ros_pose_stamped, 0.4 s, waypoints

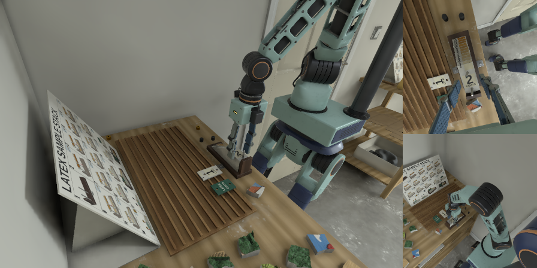R 378 26 81, 0 -1 -100, -100 2 0, 55. Base. Camera 832 460 533, -47 -69 -55, -85 52 7
pose: {position: {x: 0.3780, y: 0.0259, z: 0.0813}, orientation: {x: 0.701, y: -0.713, z: 0.003, w: 0.001}}
gripper: {position: 0.0550}
base: {forward: 0.0000, left: 0.0000, turn_left: 0.000}

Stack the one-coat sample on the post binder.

pose: {position: {x: 0.3828, y: 0.0251, z: 0.1278}, orientation: {x: 0.811, y: -0.585, z: 0.002, w: 0.000}}
base: {forward: -0.0001, left: 0.0002, turn_left: 0.000}
